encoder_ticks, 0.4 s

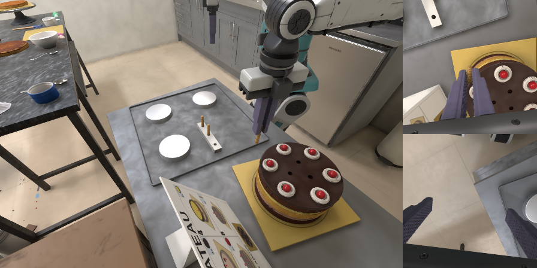R joints 95 16 -79 105 -82 100 -90, 372 -15 218, 0 0 -100, 0 100 0, 128. L joints 60 119 -64 102 -76 86 -85, 223 612 193, 1 -1 -100, -94 -34 0, 10. Torso joints 355. Base. Camera 332 985 545, 9 -70 -71, -100 -8 -5
3129,2235,1146,3242,1114,3190,1021,128,2730,3405,1321,3206,1188,3030,1082,10,355,0,0,2048

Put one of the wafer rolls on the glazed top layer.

3129,2234,1146,3242,1114,3191,1021,128,2781,3499,1243,3102,1198,3052,878,10,355,0,0,2048
